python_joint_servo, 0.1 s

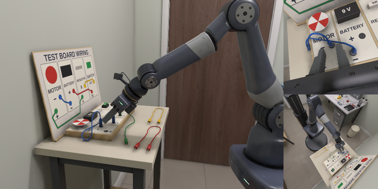R joints 2 32 88 -24 19 34, 653 -51 61, 66 -16 -73, -27 -96 -3, 25. Torso joints 361. Base. Camera 552 686 349, -3 -97 -26, -100 3 1
arm.servo_j([0.036, 0.565, 1.532, -0.425, 0.333, 0.599])
arm.gripper.move(0.025)
torso.move(0.361)
base.move(0.000, 0.000, 0.000)

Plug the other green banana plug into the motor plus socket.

arm.servo_j([0.067, 0.503, 1.550, -0.103, 0.382, 0.406])
